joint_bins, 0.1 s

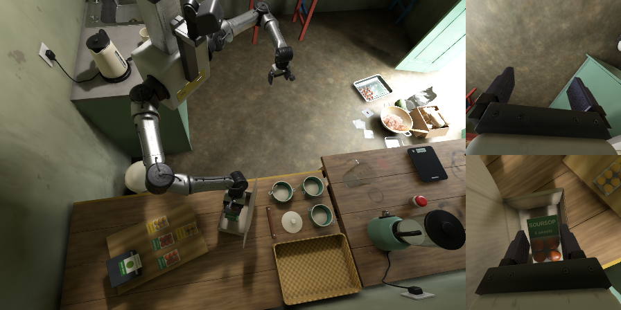R joints 91 41 -111 88 58 -86 -61, 618 -347 125, 26 -54 -80, -90 -43 0, 55. L joints 27 84 -30 126 -98 87 6, 374 424 167, 6 -1 -100, -53 -85 -2, 94. Torso joints 322. Base. Camera 679 -490 1192, -20 32 -93, 80 60 4

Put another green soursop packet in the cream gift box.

121 123 128 119 125 133 129 144 128 128 128 128 128 128 128 255 128 128 128 128
